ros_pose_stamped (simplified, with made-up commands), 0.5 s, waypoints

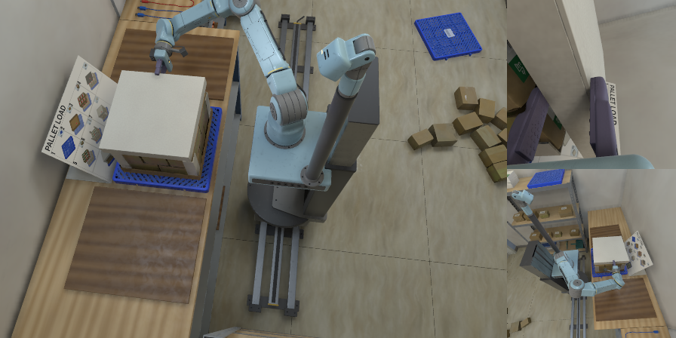R 560 -94 280, 1 100 -8, 5 8 100, 39. Base. Camera 108 722 1391, 4 -39 -92, -99 -12 0
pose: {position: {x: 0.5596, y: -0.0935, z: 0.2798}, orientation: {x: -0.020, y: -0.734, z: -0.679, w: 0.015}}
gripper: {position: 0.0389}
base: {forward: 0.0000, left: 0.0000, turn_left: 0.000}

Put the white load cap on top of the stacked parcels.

pose: {position: {x: 0.5613, y: -0.0949, z: 0.2595}, orientation: {x: -0.012, y: -0.729, z: -0.684, w: 0.021}}
gripper: {position: 0.0291}
base: {forward: 0.0000, left: -0.0002, turn_left: 0.000}
